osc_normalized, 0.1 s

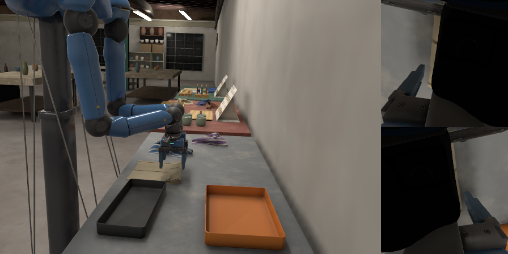R 381 -3 856, 0 0 -100, 100 0 0, 87. L 380 113 856, -1 0 -100, -100 1 1, 87. Base. Camera 517 -1359 1342, -4 97 -22, 100 5 4

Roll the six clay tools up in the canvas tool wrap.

[0.013, -0.003, -0.035, 0.000, 0.000, 0.000, -0.76, 0.009, -0.011, -0.036, 0.000, 0.000, 0.000, -0.76, 0.000, 0.000, 0.000]
